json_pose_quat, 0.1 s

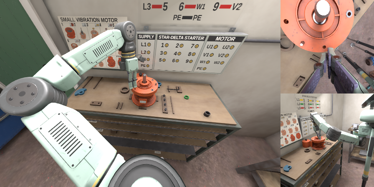R 634 118 173, -15 -10 -98, -76 -63 18, 1. Base. Head 9 43. Camera 238 13 493, 72 11 -68, 15 -99 0
{"arm": {"position": [0.634, 0.118, 0.173], "rotation": [0.076, 0.901, -0.425, -0.048], "gripper": 0.001}, "base": [0.000, 0.000, 0.000], "head": [0.153, 0.754]}

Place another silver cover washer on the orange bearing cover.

{"arm": {"position": [0.640, 0.105, 0.166], "rotation": [0.089, 0.865, -0.490, -0.052], "gripper": 0.000}}
